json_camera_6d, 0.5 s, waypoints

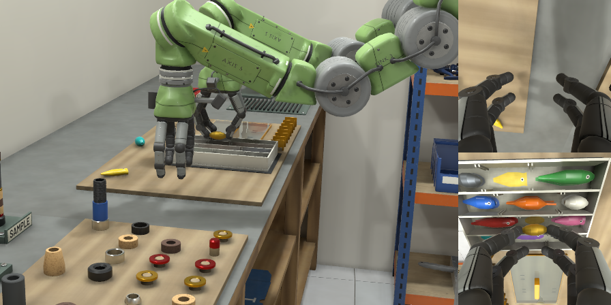R -21 -50 1684, -1 95 32, -98 -7 18, 34, tips 18 -25 147, 18 26 147, -18 18 145, -18 -17 145. L -99 22 1397, -3 96 27, -10 26 -96, 63, tips 18 40 146, 18 -40 146, -18 -39 146, -18 39 146. Base. Camera 1262, 3 -96 -26
{"right": {"position": [-0.021, -0.050, 1.684], "rotation": [-0.194, 0.311, -0.930, -0.981, -0.074, 0.180], "gripper": 0.034, "thumb": [0.018, -0.025, 0.147], "index": [0.018, 0.026, 0.147], "middle": [-0.018, 0.018, 0.145], "ring": [-0.018, -0.017, 0.145]}, "left": {"position": [-0.099, 0.022, 1.397], "rotation": [0.994, 0.056, -0.091, -0.103, 0.262, -0.960], "gripper": 0.063, "thumb": [0.018, 0.040, 0.146], "index": [0.018, -0.040, 0.146], "middle": [-0.018, -0.039, 0.146], "ring": [-0.018, 0.039, 0.146]}, "base": [0.000, 0.000, 0.000]}

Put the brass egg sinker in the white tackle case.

{"right": {"position": [-0.021, -0.021, 1.691], "rotation": [-0.203, 0.311, -0.929, -0.979, -0.076, 0.189], "gripper": 0.020, "thumb": [0.018, -0.023, 0.146], "index": [0.018, 0.023, 0.147], "middle": [-0.018, 0.022, 0.146], "ring": [-0.018, -0.022, 0.147]}, "left": {"position": [-0.099, 0.022, 1.397], "rotation": [0.994, 0.056, -0.091, -0.103, 0.261, -0.960], "gripper": 0.063, "thumb": [0.018, 0.040, 0.146], "index": [0.018, -0.040, 0.146], "middle": [-0.018, -0.039, 0.146], "ring": [-0.018, 0.039, 0.146]}, "base": [0.000, 0.000, 0.000]}
